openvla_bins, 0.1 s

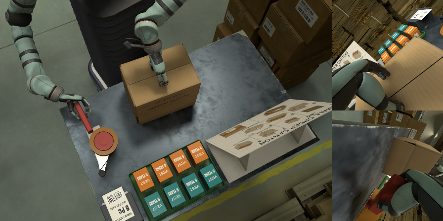R -328 24 1299, 39 91 13, 89 -41 19, 16, tips 12 25 104, 16 53 104, 4 54 105. L -33 -129 1224, -2 38 92, -49 -81 32, 60, tips 11 -4 105, 18 -75 106, 4 -77 105. Base. Camera 2092, 2 -37 -93

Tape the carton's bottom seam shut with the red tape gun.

131 126 110 135 125 129 4 128 128 128 128 128 128 128 128 128 128 128 128 128 128 128 195 128 128 128 128 128 128 128 128 128 128 128 128
